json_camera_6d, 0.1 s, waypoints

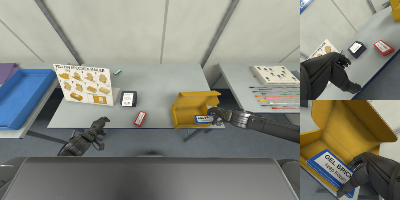R 380 105 645, 1 56 83, -7 -83 56, 55, tips 12 -8 104, 18 60 105, 4 60 106, -11 59 103, -23 57 92. L -260 163 611, 3 35 94, -14 93 -34, 62, tips 13 -2 104, 18 -76 105, 3 -77 105, -10 -77 102, -23 -79 90. Base. Head 0 57. Camera 1527, 0 -54 -84
{"right": {"position": [0.380, 0.105, 0.645], "rotation": [-0.998, 0.062, -0.032, -0.069, -0.825, 0.560], "gripper": 0.055, "thumb": [0.012, -0.008, 0.104], "index": [0.018, 0.060, 0.105], "middle": [0.004, 0.060, 0.106], "ring": [-0.011, 0.059, 0.103], "little": [-0.023, 0.057, 0.092]}, "left": {"position": [-0.260, 0.163, 0.611], "rotation": [0.990, 0.122, -0.075, -0.141, 0.928, -0.345], "gripper": 0.062, "thumb": [0.013, -0.002, 0.104], "index": [0.018, -0.076, 0.105], "middle": [0.003, -0.077, 0.105], "ring": [-0.010, -0.077, 0.102], "little": [-0.023, -0.079, 0.090]}, "base": [0.000, 0.000, 0.000], "head": [0.005, 1.003]}

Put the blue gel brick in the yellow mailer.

{"right": {"position": [0.358, 0.073, 0.725], "rotation": [-0.996, 0.037, -0.075, -0.073, -0.829, 0.555], "gripper": 0.040, "thumb": [0.012, 0.009, 0.107], "index": [0.018, 0.051, 0.103], "middle": [0.004, 0.056, 0.104], "ring": [-0.011, 0.056, 0.103], "little": [-0.023, 0.057, 0.092]}, "left": {"position": [-0.260, 0.162, 0.612], "rotation": [0.990, 0.122, -0.076, -0.140, 0.928, -0.345], "gripper": 0.062, "thumb": [0.013, -0.002, 0.104], "index": [0.018, -0.077, 0.105], "middle": [0.003, -0.076, 0.105], "ring": [-0.010, -0.078, 0.101], "little": [-0.024, -0.079, 0.090]}, "base": [-0.001, 0.000, -0.001], "head": [0.001, 1.002]}
